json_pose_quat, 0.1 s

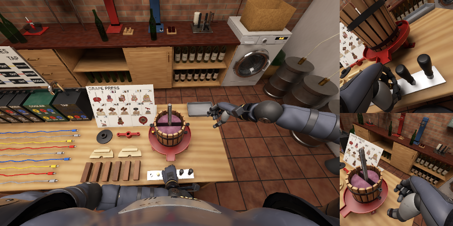R 438 -198 323, -10 37 -92, 96 26 0, 34, tips 15 18 126, 20 80 128, 5 52 114, -11 56 115, -26 62 108. L 254 -22 28, 6 -7 -100, -97 -22 -4, 0, tips 17 -41 105, 19 -56 107, 7 -44 65, -10 -42 57, -22 -41 52. Base. Head 0 55. Camera 122 -1 831, 57 0 -82, 0 -100 0
{"right": {"position": [0.438, -0.198, 0.323], "rotation": [0.157, -0.595, -0.779, -0.120], "gripper": 0.034, "thumb": [0.015, 0.018, 0.126], "index": [0.020, 0.080, 0.128], "middle": [0.005, 0.052, 0.114], "ring": [-0.011, 0.056, 0.115], "little": [-0.026, 0.062, 0.108]}, "left": {"position": [0.254, -0.022, 0.028], "rotation": [0.011, 0.780, -0.623, 0.046], "gripper": 0.000, "thumb": [0.017, -0.041, 0.105], "index": [0.019, -0.056, 0.107], "middle": [0.007, -0.044, 0.065], "ring": [-0.010, -0.042, 0.057], "little": [-0.022, -0.041, 0.052]}, "base": [0.000, 0.000, 0.000], "head": [0.000, 0.961]}

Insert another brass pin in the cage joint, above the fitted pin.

{"right": {"gripper": 0.068, "thumb": [0.015, -0.011, 0.123], "index": [0.015, 0.106, 0.124], "middle": [0.007, 0.043, 0.076], "ring": [-0.010, 0.039, 0.073], "little": [-0.020, 0.037, 0.067]}, "left": {"position": [0.254, -0.021, 0.028], "rotation": [0.010, 0.780, -0.624, 0.047], "thumb": [0.017, -0.043, 0.105], "index": [0.019, -0.054, 0.107], "ring": [-0.011, -0.042, 0.057], "little": [-0.021, -0.041, 0.053]}}
